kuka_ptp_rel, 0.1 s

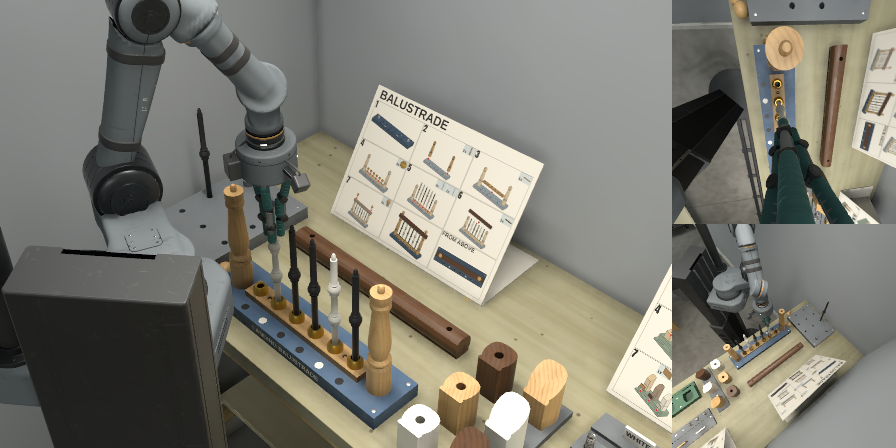R joints -29 89 8 138 -7 39 -162, 323 -129 1084, 3 0 -100, 100 -1 3, 10. Torso joints 893. Base. Camera -885 -385 2083, 78 9 -63, 11 -99 -1

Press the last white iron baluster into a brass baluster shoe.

PTP_REL {A1 0.02, A2 -0.05, A3 0.05, A4 -0.05, A5 -0.01, A6 0.01, A7 0.03}
GRIP(26.4)
